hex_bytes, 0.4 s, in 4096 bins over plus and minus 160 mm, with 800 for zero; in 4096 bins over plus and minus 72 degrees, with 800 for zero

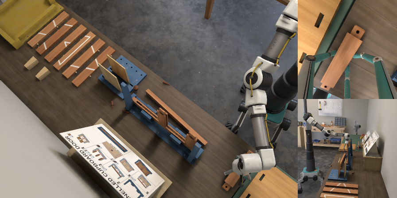R 334 1437 145, 0 100 -1, -76 0 66, 49, tips 0 -45 203, 21 11 200, -21 12 200. Base. Camera 2255, -7 93 36, 100 8 0

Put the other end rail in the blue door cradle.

7FC7FB71E7FD8037F2CE1800800800800800800800800800800800800
